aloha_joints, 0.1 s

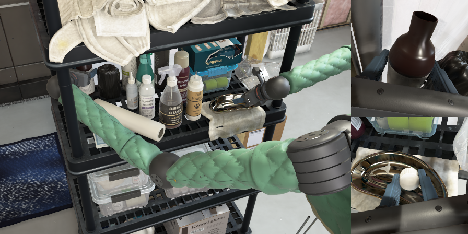R joints 69 42 -95 128 -161 75 -98, 678 -47 42, 71 17 -68, 24 -97 0, 32. L joints 47 17 15 58 69 -76 111, 1069 443 111, 65 -71 -27, -74 -67 0, 73. Torso joints 837. Camera -269 874 1085, 63 -41 -67, -52 -85 3
[0.815, 0.293, 0.254, 1.004, 1.212, -1.323, 1.945, 0.66, 1.210, 0.738, -1.653, 2.243, -2.805, 1.311, -1.702, 0.29, 0.837]

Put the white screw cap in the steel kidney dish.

[0.814, 0.294, 0.254, 1.006, 1.212, -1.324, 1.946, 0.66, 1.196, 0.736, -1.660, 2.232, -2.825, 1.301, -1.698, 0.20, 0.837]
